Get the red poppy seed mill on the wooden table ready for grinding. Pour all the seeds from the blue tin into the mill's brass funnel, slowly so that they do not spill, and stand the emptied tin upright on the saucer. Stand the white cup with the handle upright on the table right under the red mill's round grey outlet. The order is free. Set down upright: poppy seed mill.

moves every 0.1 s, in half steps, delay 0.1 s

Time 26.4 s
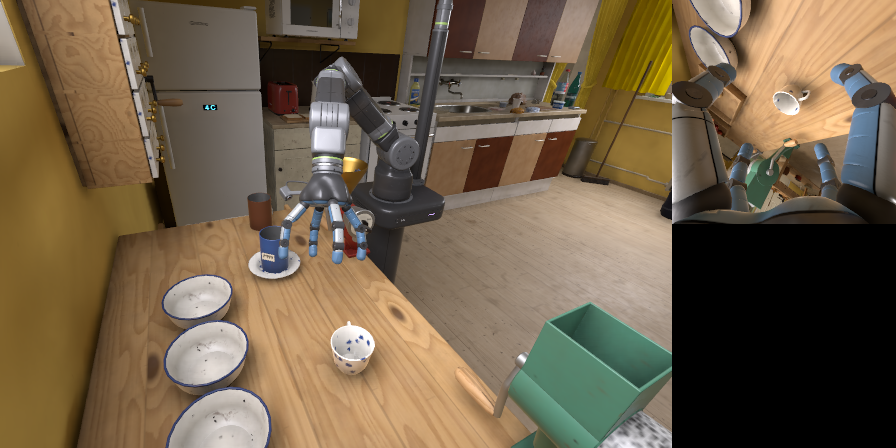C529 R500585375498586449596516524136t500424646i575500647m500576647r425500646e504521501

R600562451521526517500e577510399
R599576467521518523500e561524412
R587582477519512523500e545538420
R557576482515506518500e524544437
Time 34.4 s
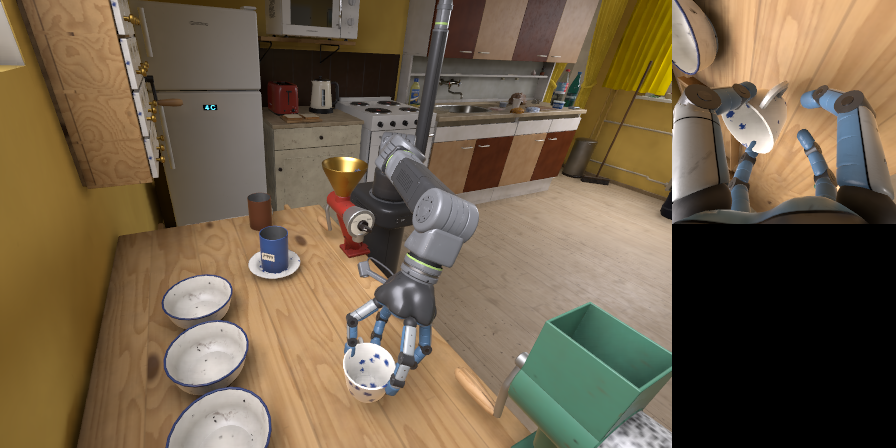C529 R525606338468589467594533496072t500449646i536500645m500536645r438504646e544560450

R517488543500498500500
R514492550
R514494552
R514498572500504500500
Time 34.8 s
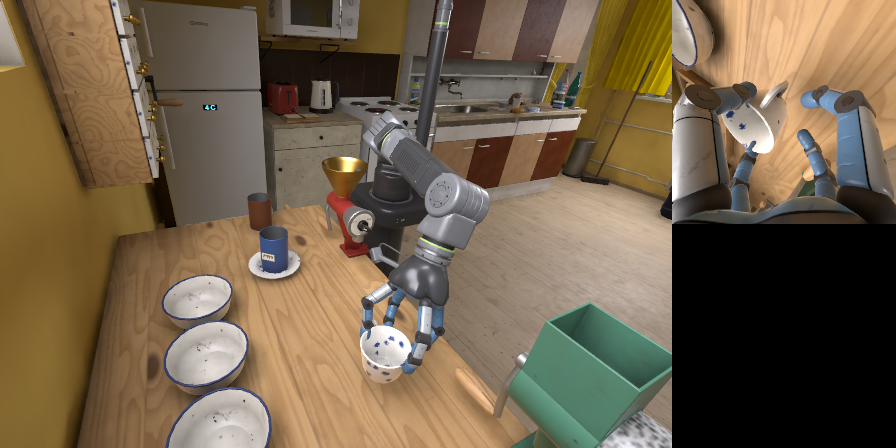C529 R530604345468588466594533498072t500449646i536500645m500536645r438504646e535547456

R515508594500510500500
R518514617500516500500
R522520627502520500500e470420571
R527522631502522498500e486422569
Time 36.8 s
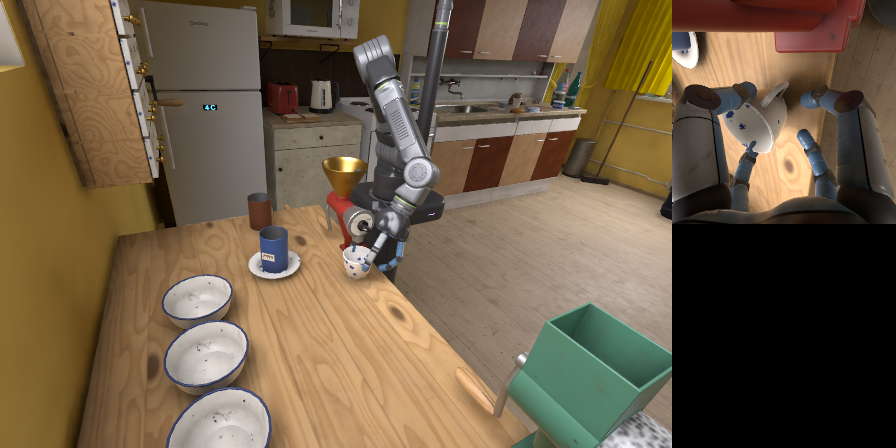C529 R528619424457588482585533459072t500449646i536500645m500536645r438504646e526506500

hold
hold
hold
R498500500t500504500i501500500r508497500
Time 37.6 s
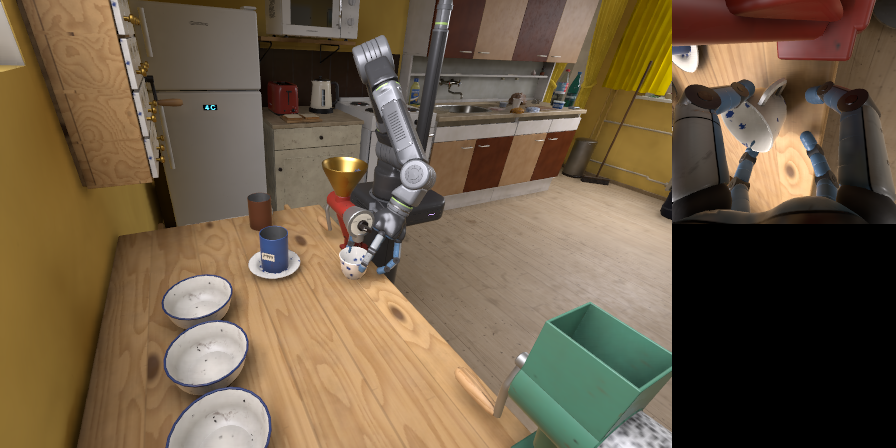C529 R526620425457588482585533459087t500444647i547500647m500547647r439504647e526506500

Rt500493499r499496499
Rt500497500r499497500
Rt500500499
Rt500499500i503500500m500503500r497500500
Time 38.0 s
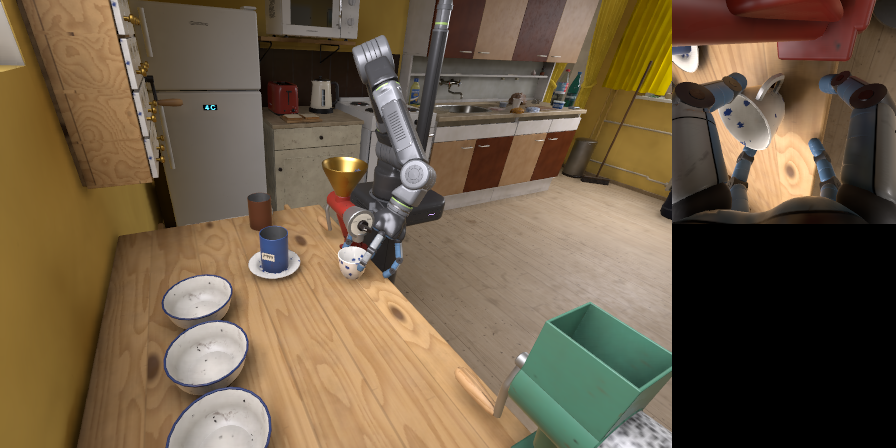C529 R526620425457588482585533459109t500436647i561500646m500561647r438500646e526506500

R500498500t500493500i509500500m500509500r492500500
Rt500488500i513500500m500515500r488500500
R500498500t500490500i515500500m500516500
R500498500m501514499
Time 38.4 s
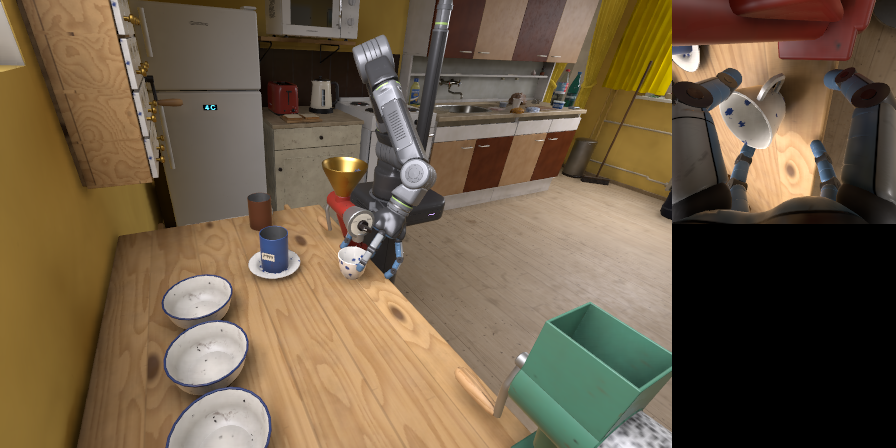C529 R526620425457588482585533459124t500428647i570500647m499568647r429500647e526506501

Ri503500500m502513498
R500500500i499500500m502512497
R500500500m502508498
R500498500m500498500
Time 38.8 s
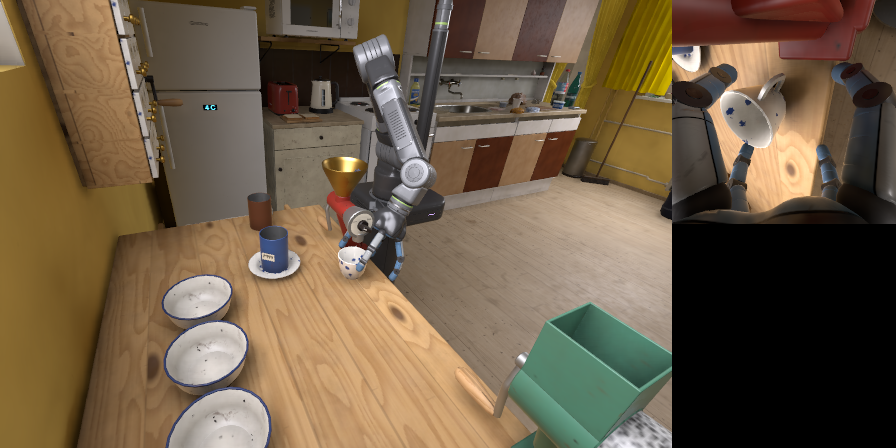C529 R526620425457588482585533459140t500425646i576500647m500581646r426500647e526506501

Rm500494501
R500498500
Rm500496501
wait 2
R514486504e516490507
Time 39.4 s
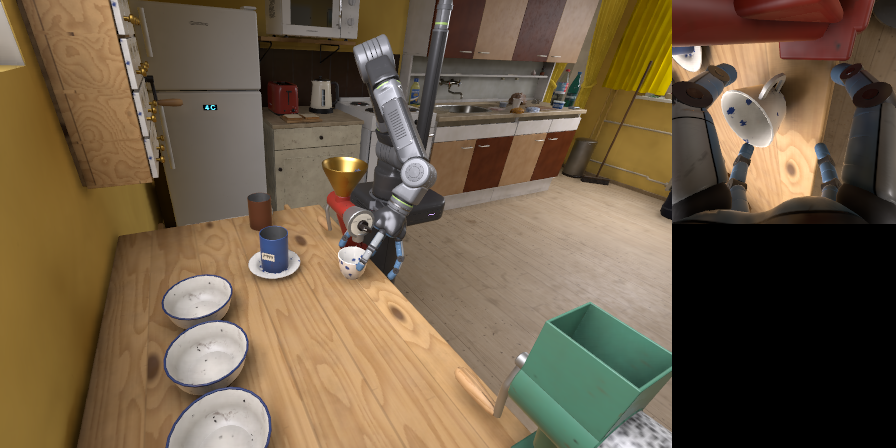C529 R526619425457588482585533459135t500425646i575500647m500575647r426500647e526505501

R528472509
R546454512
R555446514502496500500
R562436508502488500500
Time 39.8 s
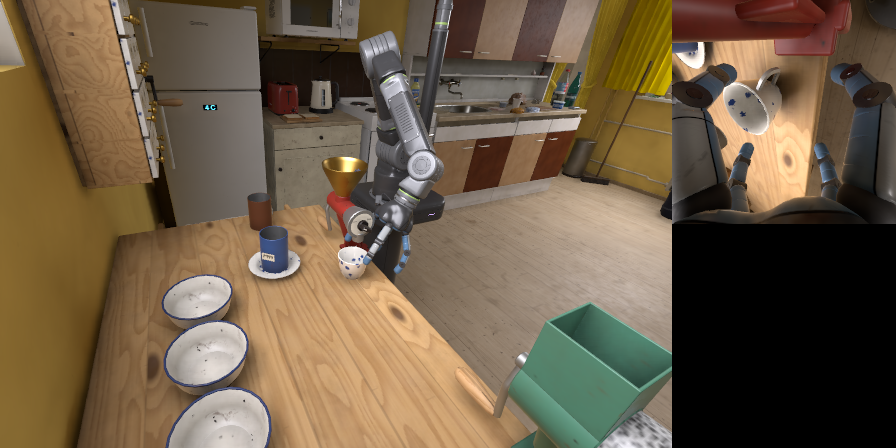C529 R531614426457588482585533459134t500425646i575500647m500575647r426500647e530503504

R564430500500480500500
R564430492500472498500
R558434488500468498500e548478548
R546446488500472500500
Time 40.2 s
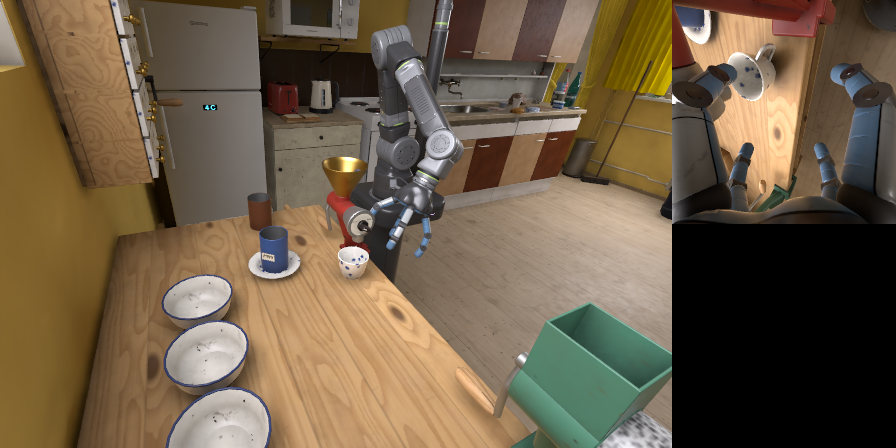C529 R542602426460588477589533470134t500425646i575500647m500575647r426500647e539498512

R534460491500480500500
R518478495500488500500
R508490498
hold
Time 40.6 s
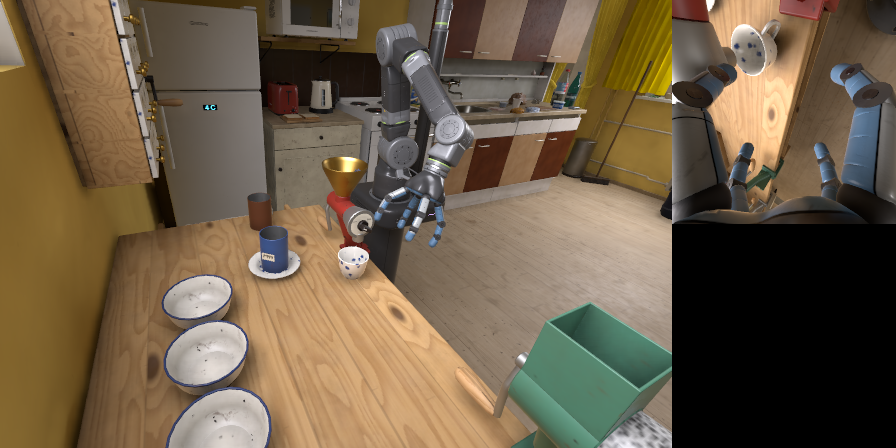C529 R548595424463588472592533481134t500425646i575500647m500575647r426500647e543496517

hold
hold
hold
hold
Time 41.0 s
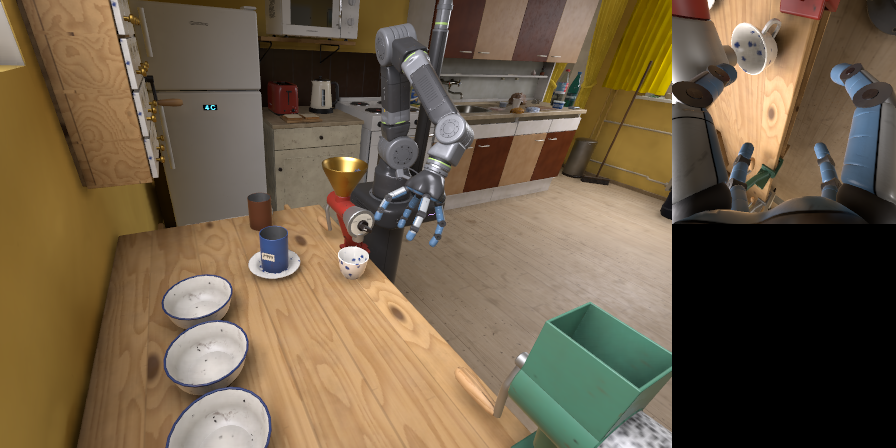C529 R548595424463588472593533481134t500425646i575500647m500575647r426500647e543496517

hold
hold
hold
hold
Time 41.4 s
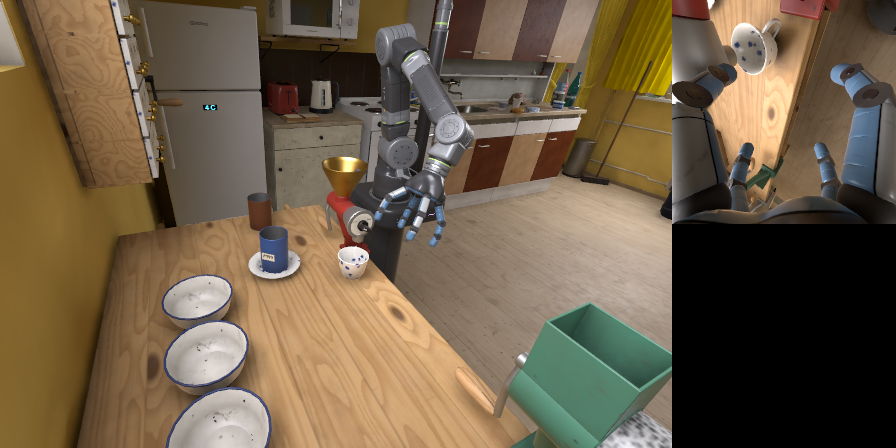C529 R548595424463588472593533481134t500425646i575500647m500575647r426500647e543496517

done
